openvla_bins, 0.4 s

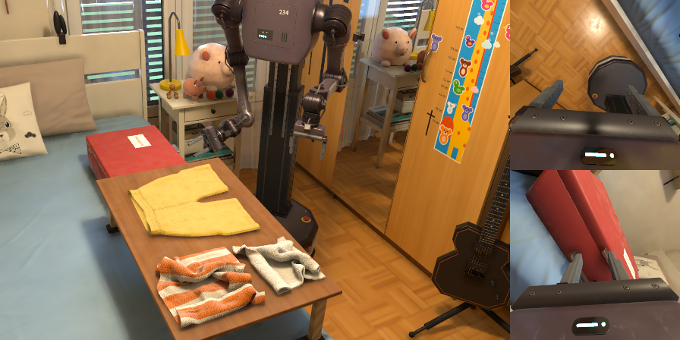R -268 -90 2292, -79 47 -38, -39 -88 -28, 44. L 198 -64 2020, -7 87 49, -94 -22 25, 110. Base. Camera 1751, 6 -87 -49

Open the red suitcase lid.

112 120 145 165 114 170 93 128 128 128 128 128 128 255 128 128 128
